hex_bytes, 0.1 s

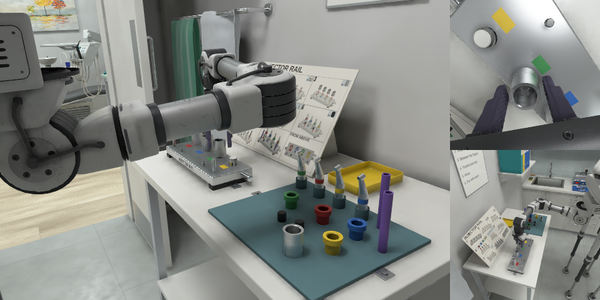R -30 301 957, 0 100 0, -100 0 -3, 45. Base. Camera 370, -1 32 95, 100 5 0

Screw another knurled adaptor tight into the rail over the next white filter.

800800800800800800BCE800800800
